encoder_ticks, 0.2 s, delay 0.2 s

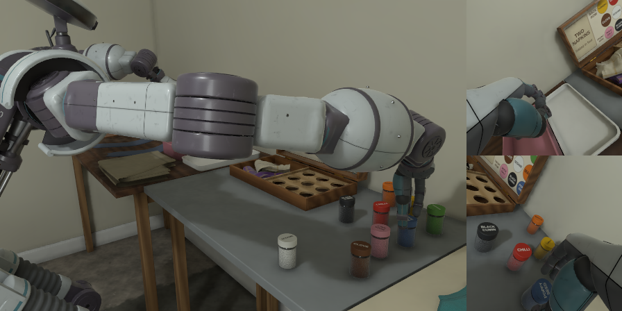R joints -29 98 48 82 116 -44 -33, 708 -677 81, 1 1 -100, 94 34 2, 58, tips 21 19 153, 30 97 155, 6 97 155. L joints 149 74 -113 131 65 -60 55, 646 277 207, 8 -1 -100, -98 17 -8, 0, tips 44 -96 117, 41 -136 150, 8 -50 80. Torso joints 369. Base. Camera -131 -1148 497, 56 78 -28, 81 -59 -4
1713,3158,2597,2978,3364,1552,1672,58,21,19,153,30,97,155,6,97,155,3740,2889,762,3534,2785,1364,2668,0,44,-96,117,41,-136,150,8,-50,80,369,0,0,2048

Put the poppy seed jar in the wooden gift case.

1705,3160,2592,2977,3372,1565,1663,58,22,19,153,30,97,155,6,98,155,3740,2889,762,3534,2785,1364,2668,0,44,-96,117,41,-136,150,8,-50,80,369,0,0,2048
